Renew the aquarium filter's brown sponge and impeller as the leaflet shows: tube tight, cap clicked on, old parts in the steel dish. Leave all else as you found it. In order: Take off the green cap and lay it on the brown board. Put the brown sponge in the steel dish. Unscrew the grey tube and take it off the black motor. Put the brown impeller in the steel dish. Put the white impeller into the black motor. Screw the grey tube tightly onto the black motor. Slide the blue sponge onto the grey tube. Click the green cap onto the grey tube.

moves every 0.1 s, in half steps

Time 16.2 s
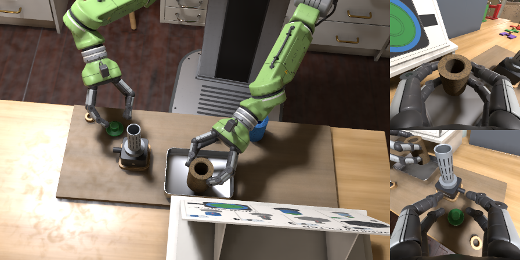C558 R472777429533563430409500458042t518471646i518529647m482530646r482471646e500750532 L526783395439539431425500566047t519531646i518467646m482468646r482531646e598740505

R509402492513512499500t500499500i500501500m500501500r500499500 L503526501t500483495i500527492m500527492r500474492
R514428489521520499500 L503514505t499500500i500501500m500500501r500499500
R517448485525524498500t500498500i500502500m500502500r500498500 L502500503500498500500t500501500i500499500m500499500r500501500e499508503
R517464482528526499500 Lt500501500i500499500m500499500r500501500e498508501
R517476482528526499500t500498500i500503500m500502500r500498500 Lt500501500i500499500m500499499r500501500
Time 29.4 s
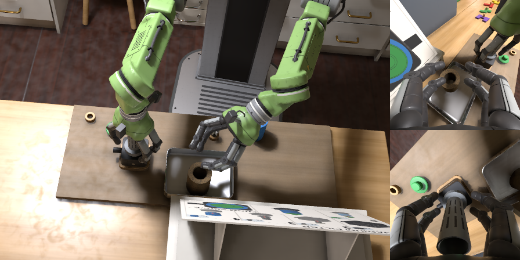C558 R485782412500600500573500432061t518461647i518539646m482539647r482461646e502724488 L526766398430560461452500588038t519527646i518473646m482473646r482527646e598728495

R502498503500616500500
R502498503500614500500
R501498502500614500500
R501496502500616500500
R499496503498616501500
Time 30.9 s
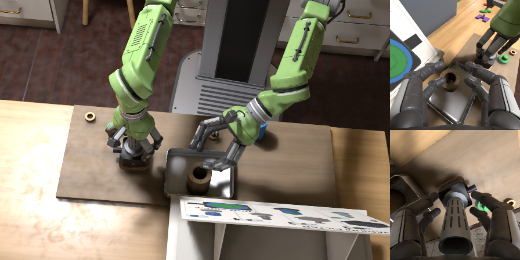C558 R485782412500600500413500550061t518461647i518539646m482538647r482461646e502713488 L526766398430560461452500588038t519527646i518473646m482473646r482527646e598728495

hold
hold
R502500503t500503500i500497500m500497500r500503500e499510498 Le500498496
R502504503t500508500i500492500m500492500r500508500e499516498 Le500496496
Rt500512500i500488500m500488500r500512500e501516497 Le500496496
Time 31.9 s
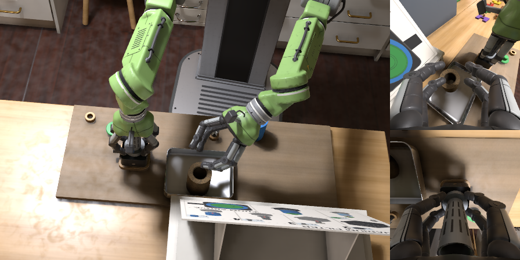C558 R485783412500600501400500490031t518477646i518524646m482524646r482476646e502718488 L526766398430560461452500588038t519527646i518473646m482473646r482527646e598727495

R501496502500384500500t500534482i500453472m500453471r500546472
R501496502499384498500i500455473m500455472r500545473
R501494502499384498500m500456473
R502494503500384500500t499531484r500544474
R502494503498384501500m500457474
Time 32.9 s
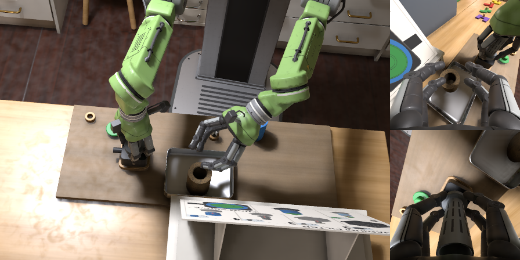C558 R485783412500600500558500418028t520479645i518523645m482521645r482477645e502727488 L526767398430560461452500588038t519527646i518473646m482473646r482527646e598727495

R501496502500384500500
R502494503500384500500
R502494503500384500500
R501496502500384500500
R501496502500384500500
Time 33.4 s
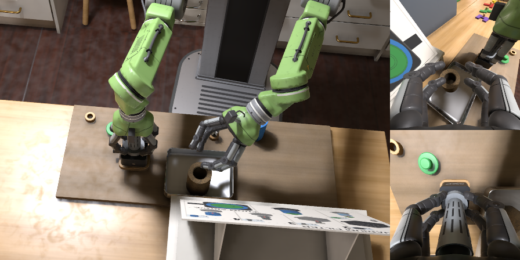C558 R485783412500600500600500509028t520479645i518523645m482521645r482478645e502730488 L526766398430560461452500588038t519527646i518473646m482473646r482527646e598727495

R502494503500384500500
R502494503500384500500
R501494502500384500500i501455473m501458475r501544474
R501494502500384500500
R502492503498392501500i501455474m501458475r501544475
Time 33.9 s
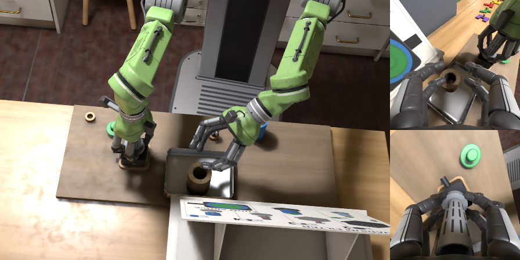C558 R485782412500600500542500591028t520479645i518523645m482521645r482478645e501733487 L526766398430560461452500588038t519527646i518473646m482473646r482527646e598727495

R502482503498430501500i501455474m501457475r501543475
R502468503500472500500t497531484i501455473m501457475r501544474
R501446502i502455473m502458475r502544474
R501438502i502455473m502458475r502544474
R502454503t498531484i502455474m502457475r502544475
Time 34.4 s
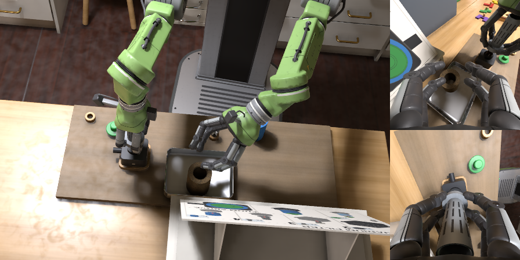C558 R485772412500600499522501598028t520479645i518523645m482521645r482478645e501729486 L526766398430560461452500588038t519527646i518473646m482473646r482527646e598727495

Ri502455474m502457475r502544475
Ri502455473m502457475r502544474
Ri502455473m502457475r502544474
R496498505i502455473m502457475r502544474 L493500504
R471498521i502455473m502457475r502544474 L460500516
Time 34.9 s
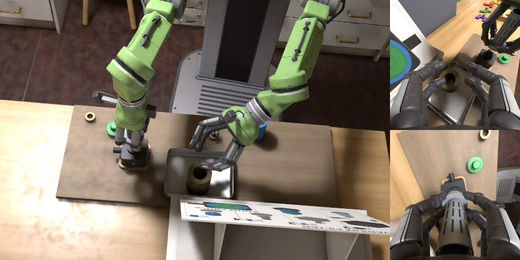C558 R484771413500600500522500598028t520479645i518523645m482521645r482478645e501728486 L525767398430560461452500587038t519527646i518473646m482473646r482527646e597727495

R443498541i502455473m502457475r502544474 L421500528
R428498550i502455473m502457475r502544474 L399500535
R426498551i502455473m502457475r502544474 L396500537499500498500
R427498548i502455473m502457475r502544474 L399500535
R433498547i502455473m502457475r502544475e469492526 L399500535e450512496
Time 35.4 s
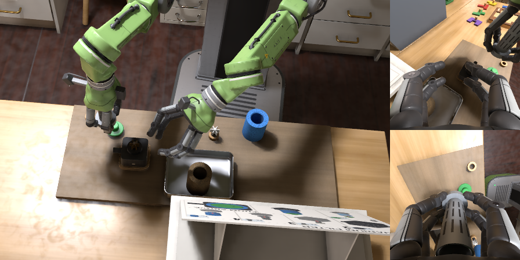C558 R465771425500600499522501597028t520479645i518523645m482521645r482478645e494731493 L499767407430561462452500588038t519527646i518473646m482473646r482527646e587726495

R460498530i502455473m502457475r502544475 L401502534
R487498513i502455473m502457475r502544474 L408500534
Ri502455473m502457475r502544474 L443498522
Ri502455473m503457475r503544474
Ri503455473m503457475r503543474 L502498503
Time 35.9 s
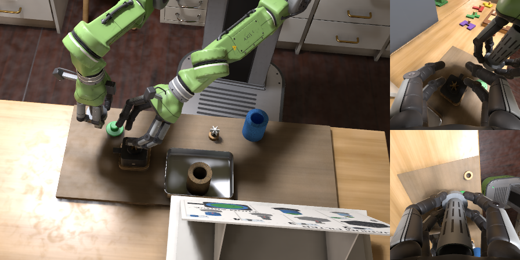C558 R461771427500600500522500597028t520479645i518523645m482521645r482478645e491730496 L483768412430561461452500588038t519527646i518473646m482473646r482527646e577726495

Ri503455473m503457475r503543474
Ri503455473m503457475r503543475
Ri503455473m503457475r503543475
Ri503455473m503457475r503543475 L503504501500492500500
Ri503455473m503457475r503543475 L503512501500478500500
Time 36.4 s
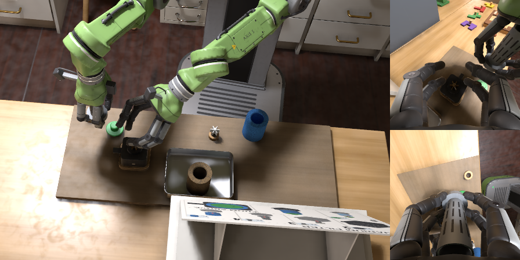C558 R462771427500600500522500597028t520479645i518523645m482521645r482478645e491730496 L483769412432561459448500586038t519527646i518473646m482473646r482527646e577726495

Ri503455473m503457475r503543475 L503520501500468500500
Ri503455473m503458475r503543475 L502524503498464501500
Ri503455473m503458475r503543475 L502530503498472501500
Ri503455473m503458475r503543475 L502536503498486501500
Ri503455473m503457475r503543475 L503530501500494500500t500495500i500505500m500505500r500495500
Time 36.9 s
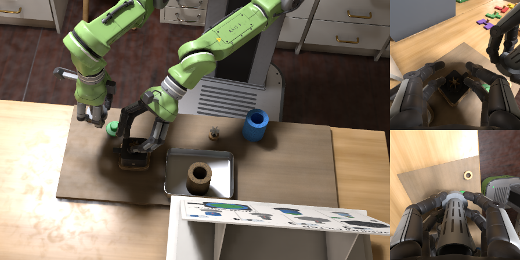C558 R462771427500600500522500597028t520479645i518523645m482521645r482478645e491730496 L483777411442560445431500572038t519527646i518473646m482473646r482527646e575729499

Ri503455473m503457475r503543475 L503516501t500489500i500511500m500511500r500489500
Ri503455473m503458475r503543475 L501502502500498500500t500489500i500511500m500511500r500488500
Ri503455472m503458475r503543474 L502498503t500489500i500512500m500512500r500488500
Ri503455472m503458475r503543474 Lt500497499i500505498m500505498r500495498
Ri503455472m503458475r503543474 Lt500488494i500519491m500520491r500481491
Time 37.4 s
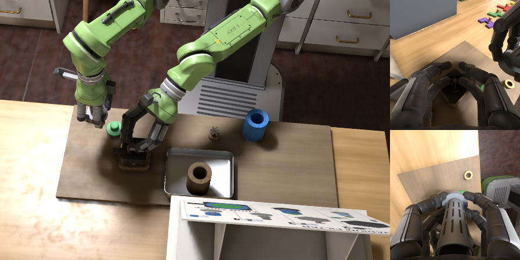C558 R462771427500600500522500597028t520479645i518523645m482521645r482478645e491730496 L483778411443560444430500572010t519513646i518487646m482483647r482516647e575729499

Rt497531484i503455473m504458475r504543475 Lt500478487i500532480m500535479r500466479
Ri503456473m504458475r504544475 Lt500472482i500538473m500543470r500458470
Ri504456473m504458475r504544475 Lt500478486i500530479
Ri504455473m504457475r504544475 Lt500476485i500530478m500542470r500458470
Ri504455473m504457475r504543475
Ri504455473m504457475r504543475
Ri504455472m504457475r504544474
Ri504455472m504457475r504544474
Ri504455472m504457475r504544474
Ri504455472m504457475r504543474 L504496502
Ri504455472m504457475r504543474
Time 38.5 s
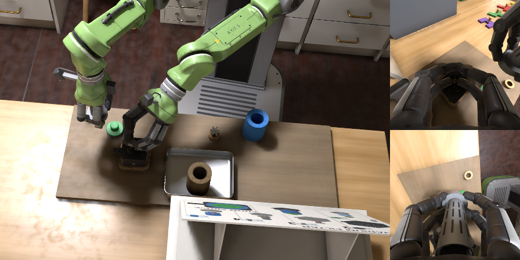C558 R462771427500600500522500597028t519479645i518523645m482521645r482478645e491730496 L483778411443560444430500572000t519506642i518497640m482487645r482513645e575729500

Ri504455472m504457475r504543474
Ri504455472m504457475r504544474
Ri504455472m504457475r504544474
Ri504455472m504457475r504543474
Ri504455472m504457475r504543474
Ri504455472m504457475r504543474
Ri504455472m504457475r504544474
Ri504455472m504457475r504544474
Ri504455472m504457475r504543474
Ri504455472m504457475r504543474
Ri504455472m504457475r504543474
Ri504455472m504457475r504543474 L503488501
Ri504455472m504457475r504543474 L503454501
Ri504455472m505457475r504543474 L513430501
Ri504455472m505457475r505543474 L538434497
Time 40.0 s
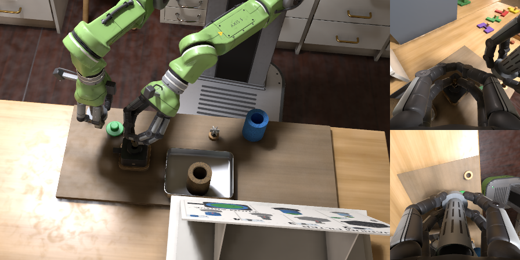C558 R462771427500600500522500597028t519479645i518523645m482521645r482478645e491730496 L485768411443560444430500572000t519506642i518497640m482487645r482513645e576727500

Ri504455472m505457475r505543474 L568464492
Ri504455472m505457475r505543474 L591494488
Ri504455472m505457475r505543474 L605516486
Ri505455472m505457475r505543474 L609524486
Ri505455472m505457475r505543474 L609524486
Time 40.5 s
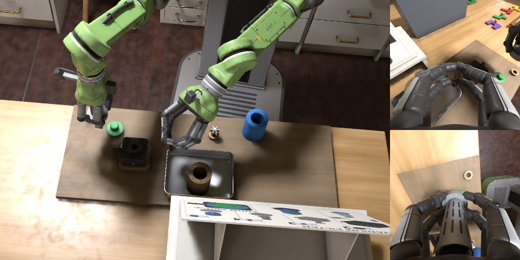C558 R462771427500600500522500597028t519479645i518523645m482521645r482478645e491730495 L509769407443560444430500572000t519506642i518497640m482487645r482513645e589730505

Ri505455472m505458475r505543474 L609526486
Ri505455472m505458475r505543474 L605526486
Ri505455472m505457475r505543474 L600530487
Ri505455472m505457475r505543474 L587532488
Ri505455472m505458475r505543474 L555540494500498500500
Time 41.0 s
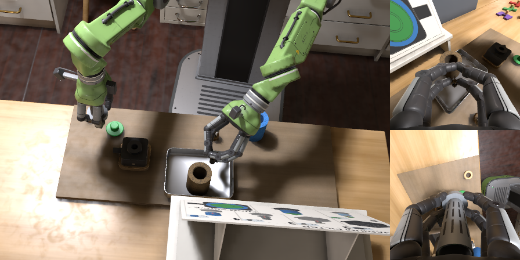C558 R462771427500600500522500597028t519479645i518523645m482521645r482478645e491730495 L534777404443560444430500572000t519506642i518497640m482487645r482513645e601735509

Ri505455472m505458475r505543474 L525542498
Ri505455472m505458475r505543474 L508544502
Ri505455472m505458475r505543474 L503536501t500478486i500529480m500541472r500459472
Ri505455472m505458475r505543474 L501518502t500489494i500515492m500527485r500473485
Ri505455472m505458475r505543474 L502504503500498500500t500509502i500491503m500502498r500498498
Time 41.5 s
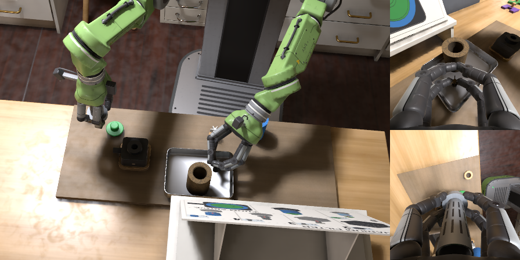C558 R462771427500600500522500597028t519479645i518523645m482521645r482478645e491730495 L535785404443560444430500571000t519507643i518497641m482487645r482513645e601738509

Ri505455472m505458475r505543474 Lt500520504i500477506m500487502r500513502
Ri505455472m505458475r505543474 Lt500519504i500477506m500484502r500516502
Ri505455472m505458475r505543474 Li500482504m500483502r500517502
Ri505455472m505458475r505543474 Lm500490501r500508501
Ri505455472m505458475r505543474 Lm500498500r500502500
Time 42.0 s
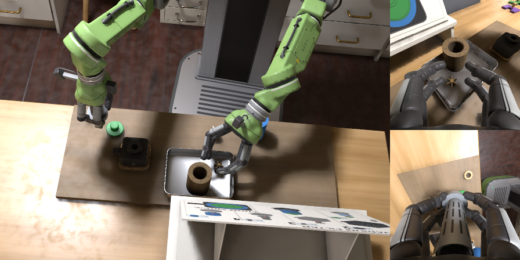C558 R462771427500600500522500597028t519479645i518523645m482521645r482478645e491730495 L535785404444560444429500571037t519526647i518474647m482470647r482529647e601738510

Ri505455472m505458475r505543474 L501498502m500502500r500498500
Ri505455472m505458475r505543474 Lr500498500
Ri505455472m505458475r505543474
Ri505455472m506458475r505543474 L501490506e499486498
Ri505455472m506458475r505543474 L500462514501504497500e503482505
Ri505455472m506458476r506543475 L499444529502512496500
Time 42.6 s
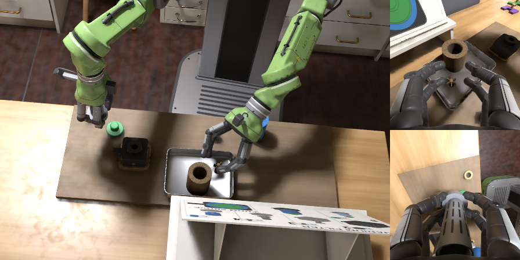C558 R462771427500600500522500597028t519479645i518523645m482521645r482478645e491729496 L535782405444561444430500571037t519527647i518473647m482473647r482527646e602736510

Ri505455472m506458476r506543475 L500458549505520492500
Ri505455472m506458476r506543475 L499480567506526491500
Ri505455471m506458475r506543474 L498494572508528490500
Ri505455471m506458475r506543474 L498496572510528489500
Ri505455472m506458475r506544474 L498496572510530489500
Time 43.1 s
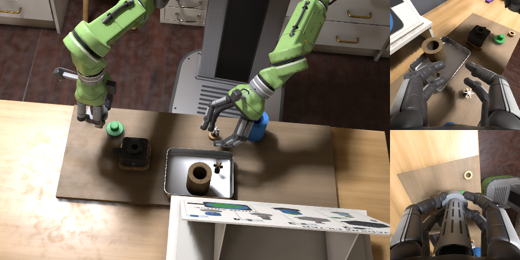C558 R462771427500600500522500597028t519479645i518523645m482521645r482478645e491729496 L534777421439568460446501584037t519527647i518473647m482473647r482527646e604733517

Ri505455472m506458475r506544474 L497496563508526490500
Ri506455472m506458475r506544474 L498498539504516495500
Ri506455472m506458475r506544474
Ri506455472m506458475r506544474 L500502504502502499500
Ri506455472m506458475r506544474
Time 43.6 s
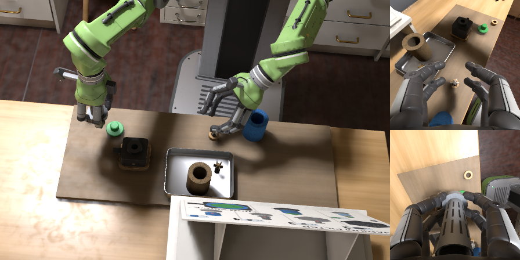C558 R462771427500600500522500597028t519479645i518523645m482521645r482478645e491729496 L534776429438572469456500590037t519527647i518473647m482473647r482527646e605733519

Ri506455472m506458475r506544474
Ri506455472m506458475r506544474 L502498503
Ri506455472m506458475r506544474
Ri506455472m506458475r506544474e499498498 L504506502499510506500e500516493
Ri506455472m506458475r506544474 L504516502496522509500
Ri506455472m506458475r506544474 L506524501496526512500
